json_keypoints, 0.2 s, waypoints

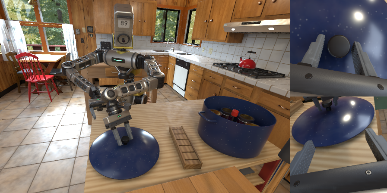R 503 173 72, 55 79 -25, 82 -57 0, 88. L 599 367 54, 21 53 -82, 93 -37 0, 48. Base. Camera 1018 631 482, -84 -36 -41, -42 91 5
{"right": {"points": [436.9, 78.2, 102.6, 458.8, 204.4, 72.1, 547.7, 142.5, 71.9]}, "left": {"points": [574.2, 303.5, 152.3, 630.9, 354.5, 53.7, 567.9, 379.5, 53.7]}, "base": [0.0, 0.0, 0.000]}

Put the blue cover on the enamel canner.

{"right": {"points": [437.2, 78.1, 102.6, 459.1, 204.2, 72.2, 547.9, 142.3, 71.9]}, "left": {"points": [574.0, 303.7, 152.1, 618.6, 359.5, 53.6, 580.1, 374.8, 53.5]}}
